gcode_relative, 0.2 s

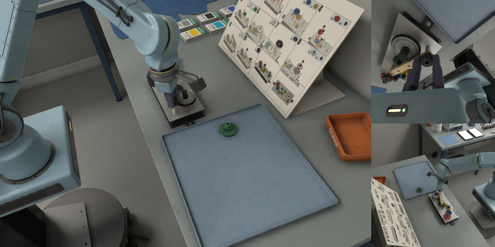R 504 -124 85, 0 0 -100, -62 -78 0, 24. Base. Camera 396 -674 589, 16 67 -73, 92 -36 -12

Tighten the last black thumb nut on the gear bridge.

G91 G1 X-0.9 Y-1.0 Z0.0 A0.2 B0.0 C-0.1 S15.6
